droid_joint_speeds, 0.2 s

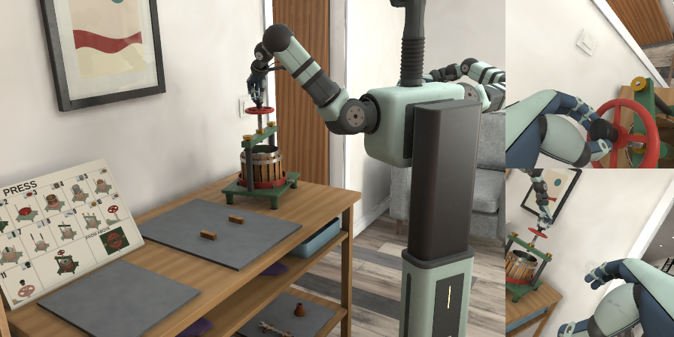R joints 146 92 54 105 39 -51 -82, 427 -295 353, 6 66 -75, 59 58 56, 60, tips 13 3 105, 20 76 105, 5 76 105, -8 34 55. L joints 169 39 23 104 49 -22 -35, 505 315 378, -1 1 -100, -100 -4 1, 23, tips 14 -21 104, 20 -58 105, 5 -56 104, -9 -34 50. Torso joints 821. Base. Camera -1069 942 643, 89 -34 -30, -37 -93 -5

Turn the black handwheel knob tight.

[0.01, 0.01, 0.01, 0.00, 0.02, 0.00, 0.00, 0.25, 0.000, 0.000, 0.000, 0.000, 0.000, 0.000, 0.000, 0.000, 0.000, 0.000, 0.000, 0.000, -0.34, 0.58, 0.42, -0.57, -0.03, -0.88, -2.19, 0.89, -0.003, 0.040, 0.013, 0.001, -0.016, 0.006, 0.000, -0.017, 0.006, 0.000, -0.003, -0.006, -0.003, 0.000, 0.000, 0.00]
